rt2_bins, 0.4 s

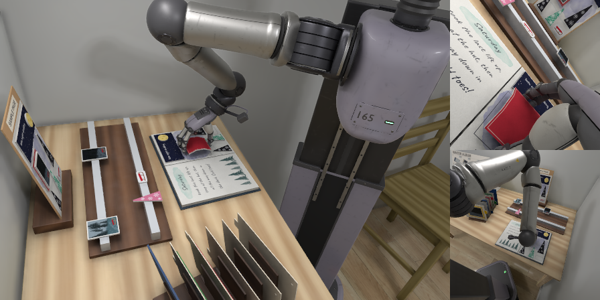R 33 -402 30, 0 0 -100, 68 -73 0, 64, tips 13 1 104, 20 79 106, 5 76 105, -8 34 54. Base. Camera 764 -127 623, -77 -20 -61, -33 94 11

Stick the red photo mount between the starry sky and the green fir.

0 128 128 127 128 128 128 59 128 128 128 128 128 128 128 128 128 128 128 128 128 128 128
